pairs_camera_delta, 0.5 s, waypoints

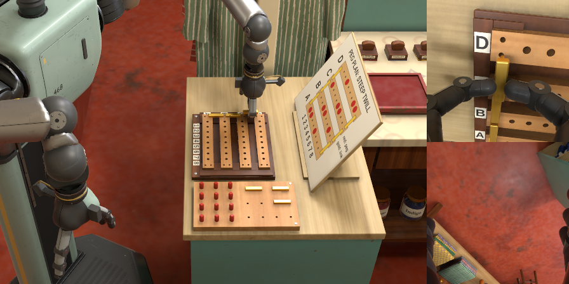R -265 204 1284, -1 74 68, 44 -60 67, 126, tips 0 -75 145, 23 74 147, 0 74 147, -23 74 147. L 116 -97 1990, -2 69 72, 2 72 -69, 6, tips 0 15 129, 23 -94 137, 0 -9 131, -23 -87 140. Base. Camera 1300, 1 -74 -67

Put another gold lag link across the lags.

R: position x=+0 y=+0 z=+0 thumb thumb_x=+0 thumb_y=+0 thumb_z=+0 index index_x=+0 index_y=+0 index_z=+0 middle middle_x=+0 middle_y=+0 middle_z=+0 ring ring_x=+0 ring_y=+0 ring_z=+0 | L: position x=+1 y=+4 z=+4 grip=-6 thumb thumb_x=+0 thumb_y=-2 thumb_z=-1 index index_x=+0 index_y=-1 index_z=-1 middle middle_x=+0 middle_y=+4 middle_z=-2 ring ring_x=+0 ring_y=+0 ring_z=+0
